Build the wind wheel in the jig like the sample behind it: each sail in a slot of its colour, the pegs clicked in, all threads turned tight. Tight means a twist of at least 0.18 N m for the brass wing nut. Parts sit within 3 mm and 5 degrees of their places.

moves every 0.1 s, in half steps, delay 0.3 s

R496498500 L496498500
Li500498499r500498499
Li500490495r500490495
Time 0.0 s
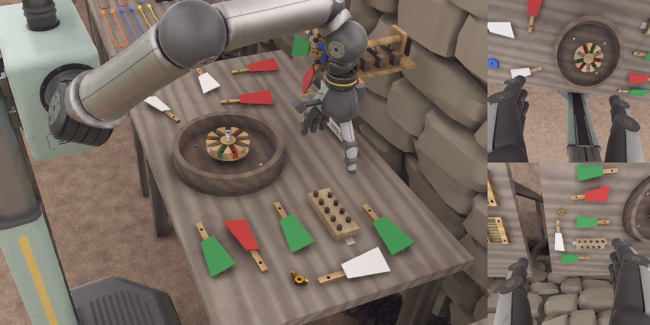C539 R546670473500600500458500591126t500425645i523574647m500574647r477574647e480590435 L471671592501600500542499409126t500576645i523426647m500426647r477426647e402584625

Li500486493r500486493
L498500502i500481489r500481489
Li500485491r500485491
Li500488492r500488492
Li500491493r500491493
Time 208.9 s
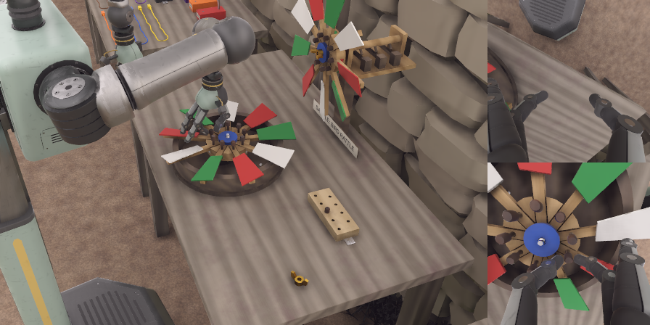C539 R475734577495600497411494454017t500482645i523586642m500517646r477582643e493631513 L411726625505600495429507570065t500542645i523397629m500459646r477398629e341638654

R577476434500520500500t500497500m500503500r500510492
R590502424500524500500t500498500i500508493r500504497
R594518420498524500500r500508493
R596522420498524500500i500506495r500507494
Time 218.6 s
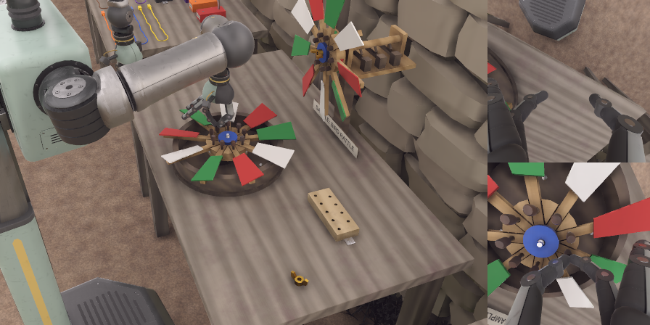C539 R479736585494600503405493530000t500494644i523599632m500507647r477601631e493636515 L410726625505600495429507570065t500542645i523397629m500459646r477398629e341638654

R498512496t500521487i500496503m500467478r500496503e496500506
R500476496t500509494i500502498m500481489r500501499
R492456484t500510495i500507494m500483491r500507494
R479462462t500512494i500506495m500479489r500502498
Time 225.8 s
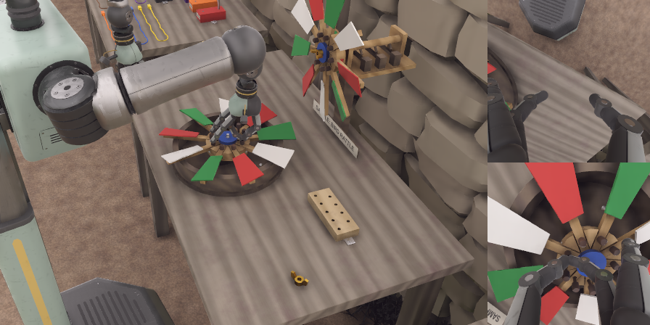C539 R498736570493600500400493495000t500493643i523585642m500504644r477586641e499631502 L410726625505600495429507570065t500542645i523397629m500459646r477398629e341638654

R498530496t500501502m500500503
R500532496t500502501m500500502
R500532496t500511495i500502498m500487495r500503497
R500510496t500509495m500489495
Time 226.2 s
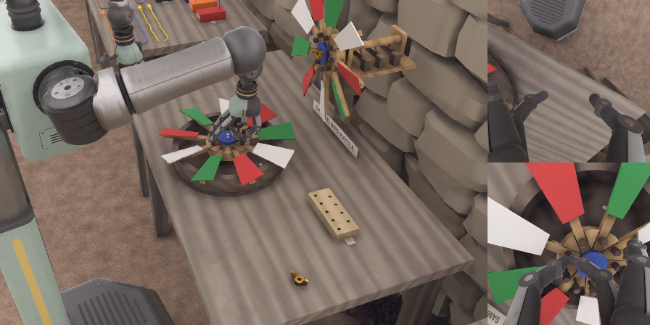C539 R498737570493600500400493495000t500491645i523598633m500504644r477598633e499632503 L410726625505600495429507570065t500542645i523397629m500459646r477398629e341638654

R500472496t500503497i500500499m500498499r500502498e496476498
R502454510t500503501i500502498m500502503
R501462532t500499501m500503502
R499486538t500512495i500500501m500484492r500502498
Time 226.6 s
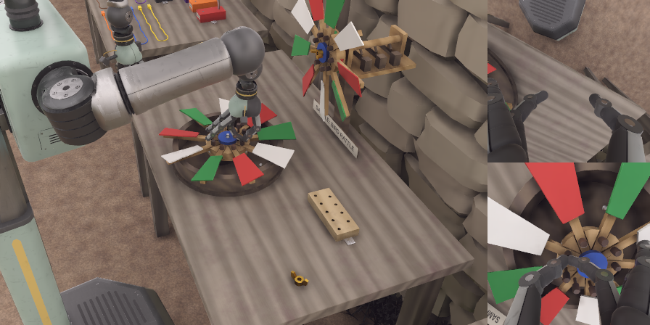C539 R499735570493600499400493495000t500491644i523600631m500505645r477599633e498631503 L411727625505600495429507570065t500542645i523397629m500459646r477398629e341638654

R499500530t500525485i500497503m500464476r500499501
R502508516t500532478i500494505m500457464r500495504
R504516504i500494505r500494505
R502522498t500530479i500494505r500494505
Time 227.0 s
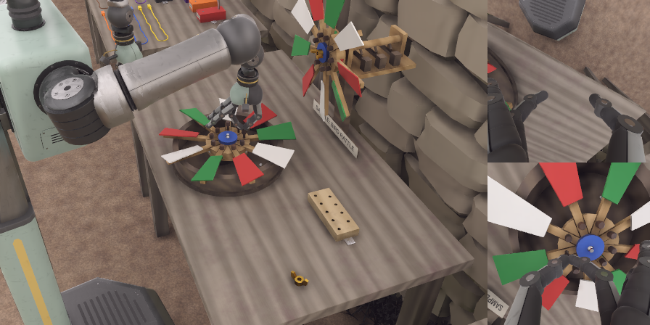C539 R499731576493600500400493495000t500493644i523602630m500505645r477599632e496629507 L410726625505600495429507570065t500542645i523397629m500459646r477398629e341638654

R500528496t500524484i500494505m500463473r500493505
R498534496t500518488i500493505m500471480r500492505
R498542494t500512493i500493505m500479487r500491505
R500538496t500521486i500494504m500465474r500499501
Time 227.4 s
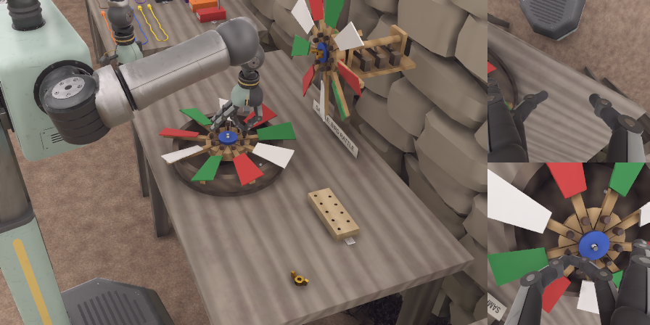C539 R500735578493600500400493495000t500495643i523594636m500505645r477591639e495632510 L411726625505600495429507570065t500542645i523397629m500459646r477398629e341638654

Rt500526482m500458466r500505497
R498512494t500523485i500499500m500460471r500505497
R498472494t500510494i500506496m500477487r500508495
R490454506500492502500t500495504i500517487m500502503r500519486
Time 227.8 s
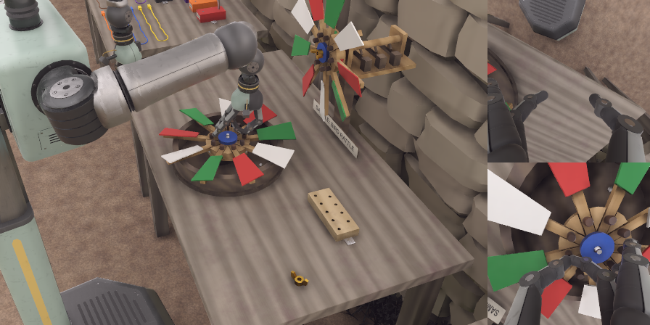C539 R500737578494600500400494495000t500496641i523587641m500507644r477581645e495633511 L410726625505600495429507570065t500542645i523397629m500459646r477398629e341638654

R477460528500478500500t500497503m500500502
R471486533500474500500t500500503i500509492m500499502
R479500528500480500500t500499501m500499500
R492510514500488500500t500512494i500499500m500480490r500500499
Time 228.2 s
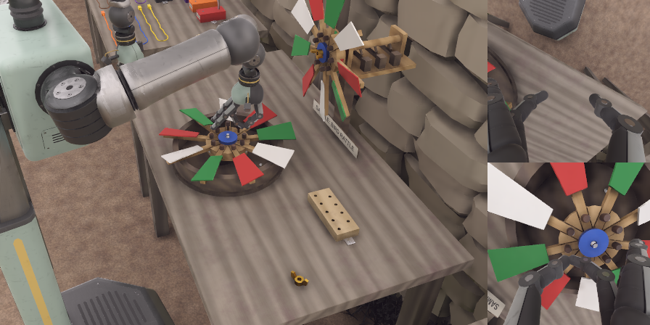C539 R498731581493600499401493487000t500492644i523599632m500508646r477598634e493630513 L411726625505600495429507570065t500542645i523397629m500459646r477398629e341638654

R498516502t500525485i500494505m500463475r500497503
R500522496t500532478i500494505m500456462r500494505
R498528496t500526483i500494505m500463471r500491507
R498534498t500523485i500494505m500465474
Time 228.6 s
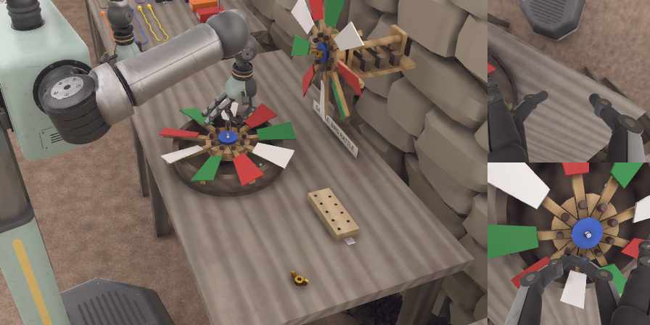C539 R495733585493600498403493477000t500493644i523600631m500505646r477599633e490631518 L411726625505600495429507570065t500542645i523397629m500459646r477398629e341638654

R498540496t500520487i500493505m500468478r500495503
R500536496t500517490i500493504m500472483r500499500
R500534496500500500500t500514494i500496502m500477489r500502498
R500512496t500512495i500501500m500480491r500506496e498500502
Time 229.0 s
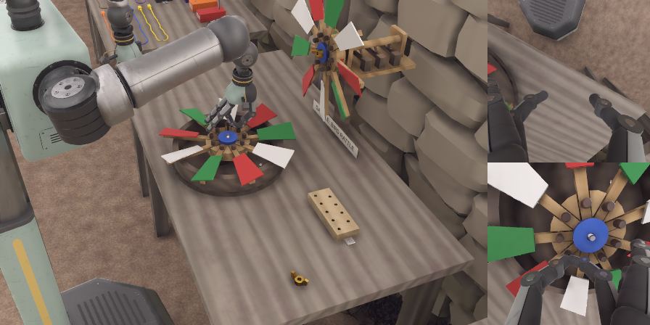C539 R495737585493600499403493478000t500494643i523592637m500505645r477590639e490634519 L410726625505600495429507570065t500542645i523397629m500459646r477398629e341638654

R500474496t500503498i500507496m500491496r500507495
R486456500t500496501i500513490m500501502r500514489
R460464509t500498501m500501501
R452486509t500512495i500506495m500483491r500508494
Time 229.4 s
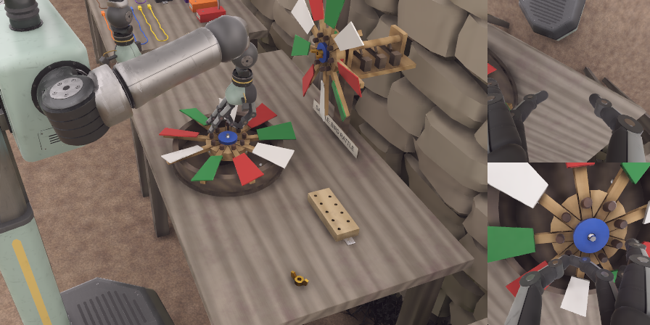C539 R496735585493600498403493478000t500493644i523592638m500506645r477591639e490632518 L411727625505600495429507570065t500542645i523397629m500459646r477398629e341638654

R464498507t500524486i500501499m500466476r500500499
R482508504t500531479i500496503m500457464r500495504
R494516500i500494505m500458465r500494505
R502522496i500495504r500494505
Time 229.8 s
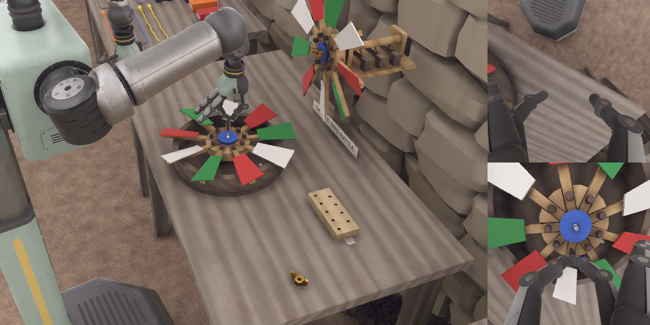C539 R489731588493600499403493478000t500493644i523599632m500505645r477600632e489629519 L410726625505600495429507570065t500542645i523397629m500459646r477398629e341638654

R500530496t500523485i500493505m500464473r500493505
R498536496t500524484m500462471r500493505
R498542494t500527481i500496502m500458465r500494504
R500538496i500499500
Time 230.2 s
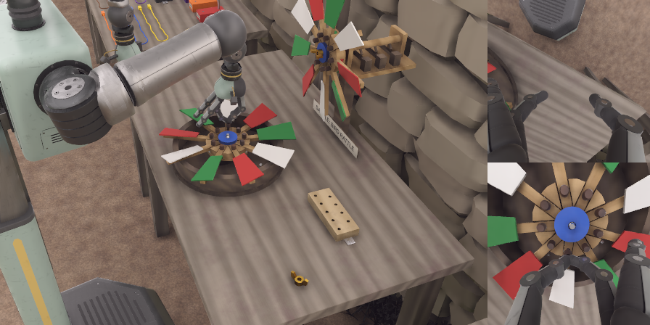C539 R487735588493600499403493478000t500495643i523591639m500505645r477592638e488632520 L411726625505600495429507570065t500542645i523397629m500459646r477398629e341638654

Ri500501499r500499500
R500514494t500523485i500503498m500460470r500502498
R498474494t500510495i500512492m500476487r500509494
R498448486t500495501i500518487m500498499r500512491
